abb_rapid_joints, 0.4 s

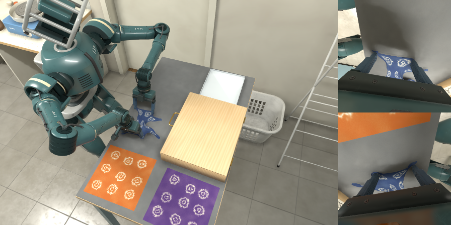R joints 107 36 -128 125 -92 48 -10, 338 -104 15, -1 19 -98, -100 -6 0, 92. L joints 77 40 -96 125 -106 67 -2, 327 55 15, 1 -29 -96, 100 2 0, 92. Torso joints 352. Base. Camera 827 -661 1091, -27 55 -79, 92 38 -5
T_ROB_R: MoveAbsJ [107.2,35.9,-128.5,124.6,-91.7,48.1,-9.9], vmax, fine, tool0;
T_ROB_R: g_MoveTo 92.5;
T_ROB_L: MoveAbsJ [76.9,39.9,-96.0,125.3,-105.6,67.2,-2.5], vmax, fine, tool0;
T_ROB_L: g_MoveTo 92.2;
Set_torso [352.2];
Set_base [0.0,0.0,0.0];

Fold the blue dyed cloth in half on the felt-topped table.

T_ROB_R: MoveAbsJ [105.4,36.8,-130.1,123.3,-91.8,47.8,-12.2], vmax, fine, tool0;
T_ROB_R: g_MoveTo 94.5;
T_ROB_L: MoveAbsJ [76.2,40.0,-97.7,123.3,-106.4,68.3,-4.0], vmax, fine, tool0;
T_ROB_L: g_MoveTo 95.1;
Set_torso [349.5];
Set_base [0.1,0.0,0.0];
